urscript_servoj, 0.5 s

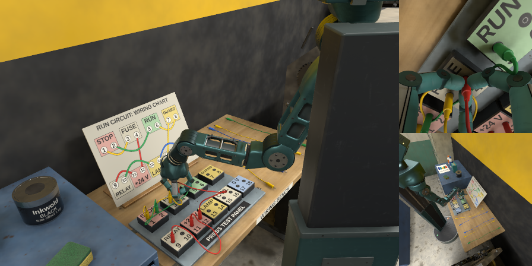R joints -79 14 86 -14 -64 -158, 184 424 45, -1 -3 -100, -51 -86 3, 6, tips 0 -11 136, 10 6 137, -10 6 137. Torso joints 775. Base. Camera -655 310 757, 87 3 -48, 1 -100 -4
servoj([-1.3825, 0.2464, 1.4958, -0.2442, -1.1250, -2.7622])
rq_move(244)
set_thumb([0.000, -0.011, 0.136])
set_index([0.010, 0.006, 0.137])
set_middle([-0.010, 0.006, 0.137])
set_torso([0.775])
set_base([0.000, 0.000, 0.0000])

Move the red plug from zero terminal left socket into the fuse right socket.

servoj([-1.3803, 0.2365, 1.5189, -0.2424, -1.1339, -2.7667])
rq_move(255)
set_thumb([0.000, -0.011, 0.131])
set_index([0.005, 0.002, 0.127])
set_middle([-0.005, 0.003, 0.128])
set_torso([0.774])
set_base([0.000, 0.000, -0.0002])
